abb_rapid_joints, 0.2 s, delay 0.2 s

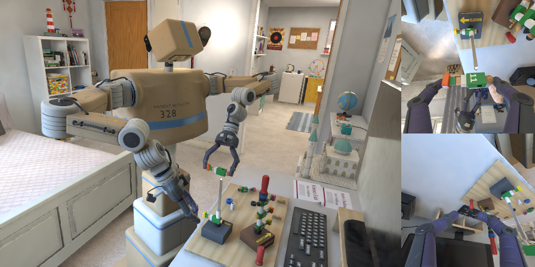R joints 90 55 -98 103 -48 1 -6, 470 -236 981, 33 45 -83, -81 59 0, 36, tips 0 -26 146, 0 26 147. L joints 101 15 -101 110 -46 -7 21, 372 -34 1029, 17 -55 -82, 96 29 1, 89, tips 0 54 146, 0 -52 147. Torso joints 559. Base. Camera 939 -695 1464, -67 66 -33, 69 72 5
T_ROB_R: MoveAbsJ [89.6,54.7,-97.6,103.4,-47.9,0.8,-5.7], vmax, fine, tool0;
T_ROB_R: g_MoveTo 35.6;
T_ROB_R: Set_thumb [0.0,-26.4,145.8];
T_ROB_R: Set_index [0.0,25.9,146.7];
T_ROB_L: MoveAbsJ [100.6,15.4,-100.9,110.3,-46.5,-7.5,20.9], vmax, fine, tool0;
T_ROB_L: g_MoveTo 88.6;
T_ROB_L: Set_thumb [0.0,53.5,146.2];
T_ROB_L: Set_index [0.0,-51.7,147.0];
Set_torso [558.6];
Set_base [0.0,0.0,0.0];

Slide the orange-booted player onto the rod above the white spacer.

T_ROB_R: Set_thumb [0.0,-26.0,145.9];
T_ROB_R: Set_index [0.0,26.6,146.7];
T_ROB_L: MoveAbsJ [98.6,14.9,-102.0,109.8,-45.4,-9.4,19.6], vmax, fine, tool0;
T_ROB_L: g_MoveTo 73.8;
T_ROB_L: Set_thumb [0.0,34.6,145.4];
T_ROB_L: Set_index [0.0,-24.7,144.9];
Set_base [0.1,0.3,0.0];
